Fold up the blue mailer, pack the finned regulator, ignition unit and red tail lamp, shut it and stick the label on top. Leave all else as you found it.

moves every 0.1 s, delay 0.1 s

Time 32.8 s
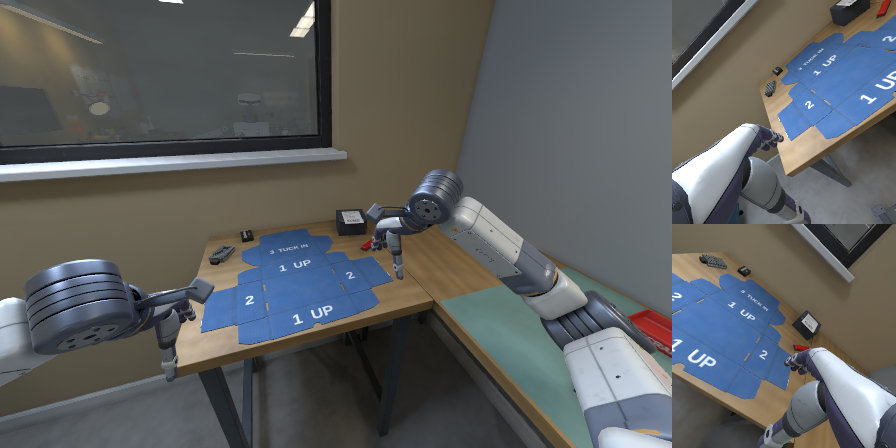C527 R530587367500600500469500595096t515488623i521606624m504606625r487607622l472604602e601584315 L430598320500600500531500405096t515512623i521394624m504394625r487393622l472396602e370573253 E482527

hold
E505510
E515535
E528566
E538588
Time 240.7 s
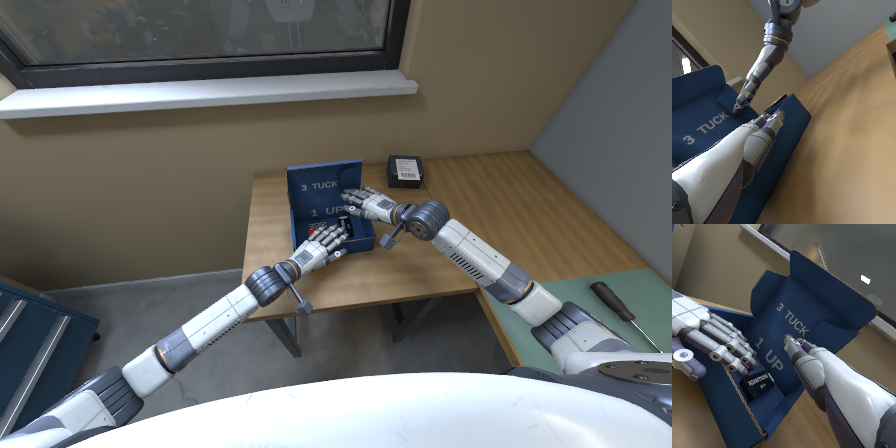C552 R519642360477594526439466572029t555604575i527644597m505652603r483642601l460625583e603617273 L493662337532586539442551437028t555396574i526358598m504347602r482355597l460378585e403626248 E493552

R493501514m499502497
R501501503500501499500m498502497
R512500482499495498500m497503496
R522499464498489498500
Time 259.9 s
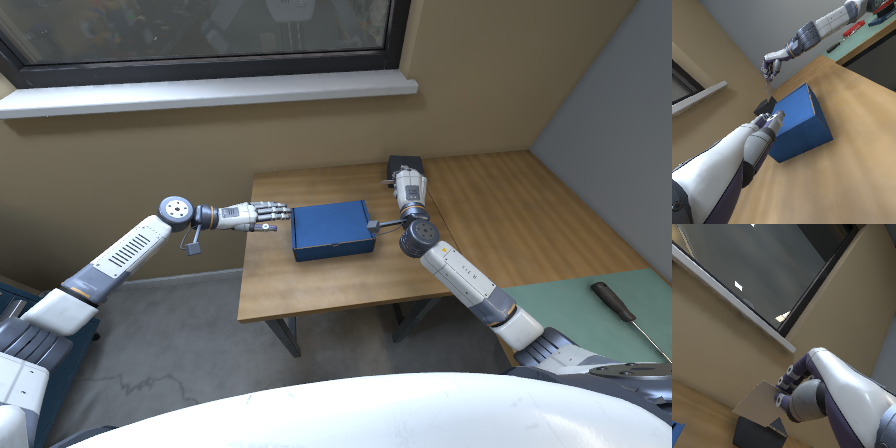C552 R541620379500554584500416554000t515541623i521551625m504553625r487549620l473549609e597625263 L446645349532594513413534464029t555396574i527357596m504347602r483355597l461379588e382601261 E493552

R448500472502495500500
R447501472501494500500
R447500473501494500500
R448500473501494500500e472512495
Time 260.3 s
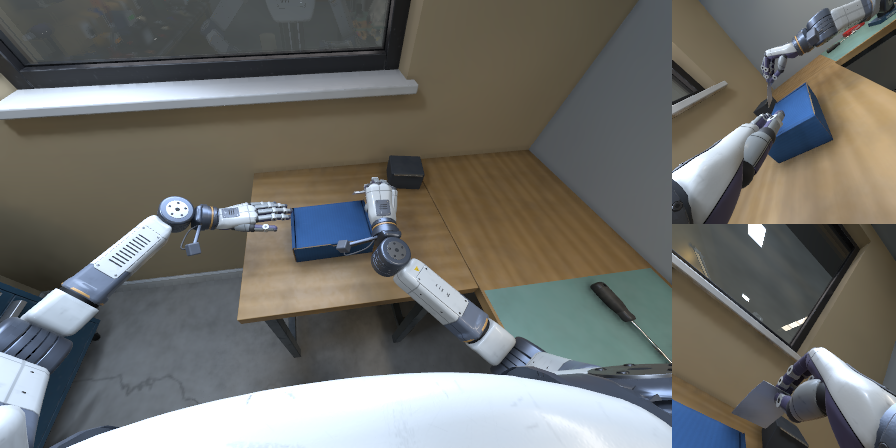C552 R519621368494552585496415552000t515541623i520551625m504553625r487549620l473549609e587630260 L446646349532594513413534464029t555396574i527357596m504347602r483355597l461379588e381601261 E493552

R447500472502495500500e472510495
R454500475502495500500e475508496
R472500485
R490501495
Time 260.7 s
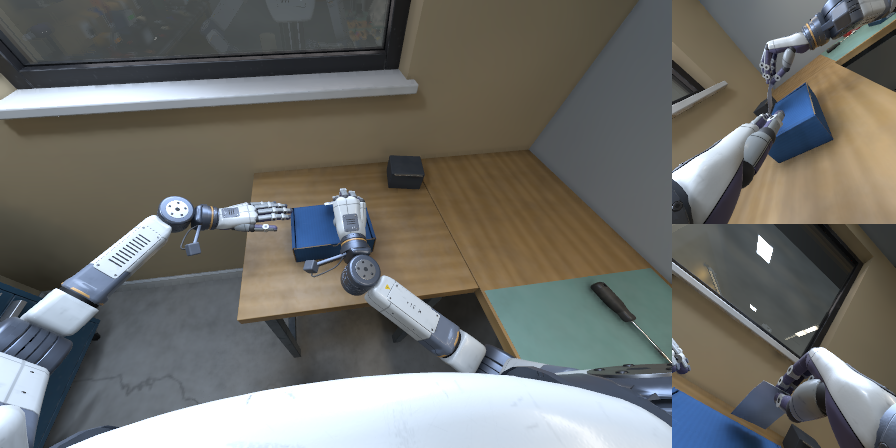C552 R499620357487550586492413549000t515541623i520551625m504553625r487549620l473549609e575635258 L446645349532594513413534464029t555396574i527357596m504347602r483355597l461379588e381601261 E493552

hold
hold
hold
hold
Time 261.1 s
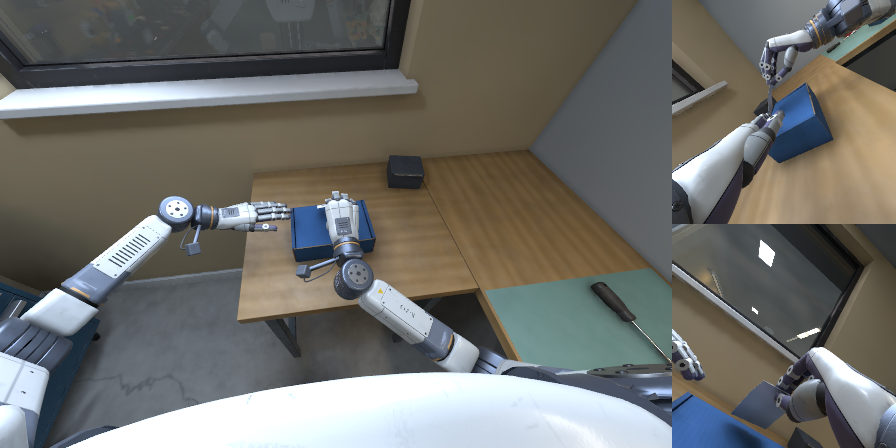C552 R496620355487550586492413549000t515541623i520551625m504553625r487549620l473549609e573635258 L445645349532594513413534464029t555396574i527357596m504347602r483355597l461379588e381601261 E493552

hold
R500499499
Rt502510497i500491497m500498500
hold
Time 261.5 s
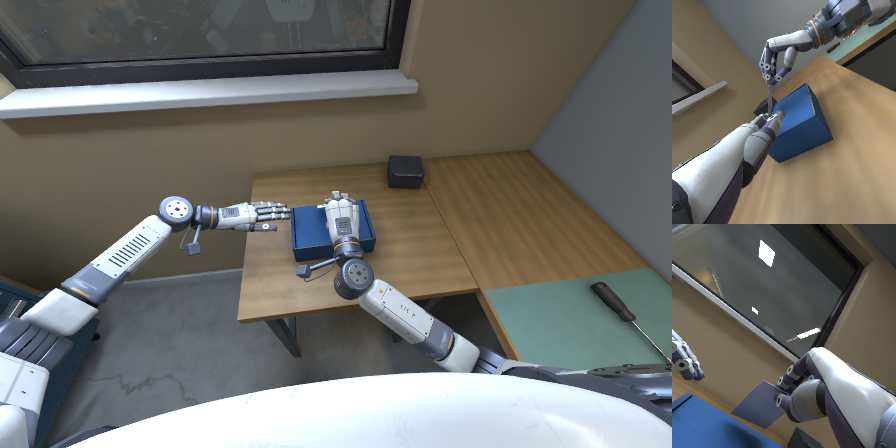C552 R496620355486550586492413549000t515541623i520551625m504553625r487549620l473549609e574635258 L446645349532594513413534464029t555396574i527357596m504347602r483355597l461379588e381601261 E493552

hold
Rt502511496m500496498
hold
R501506500 L513500509500504502500
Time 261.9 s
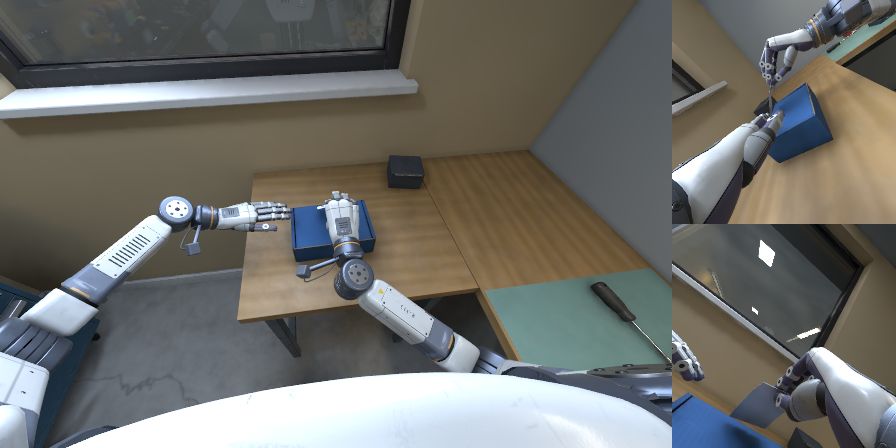C552 R496620355486550586492413549000t515540624i522550626m504553626r487549620l473549609e574635258 L446645349532594513413534464029t555396574i527357596m504347602r483355597l461379588e381601261 E493552

R501514498 L530499521499509503500
R501518497496500500500 L532498522499509503500
R502516497490500499500 L518499513
R501512496485500498500
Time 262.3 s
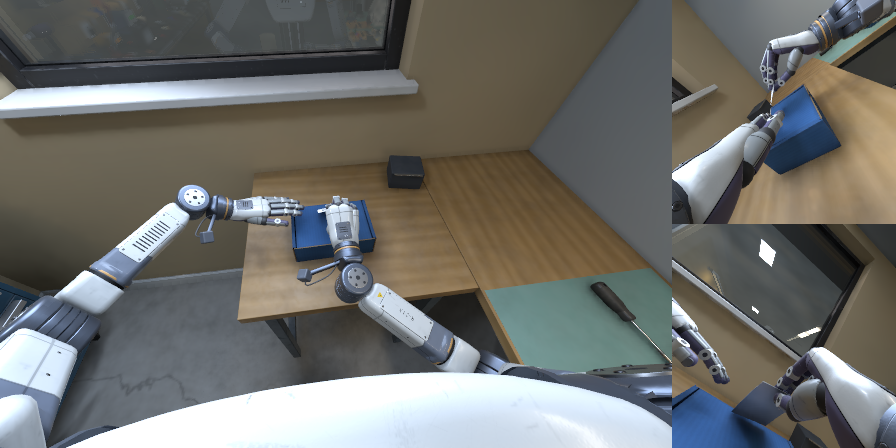C552 R496625354487551585492414551000t515540624i522550626m504553626r487549620l473549609e574635256 L454645355530595510410532472029t555396574i527357596m504347602r483355597l461379588e389602271 E493552

R499510494483500497500 L498500499
R499509495482500497500e499498511 L505501501500500500500
R501509498481500497500 L516504504499501501500
R502510500480500497500 L533507508499502502500
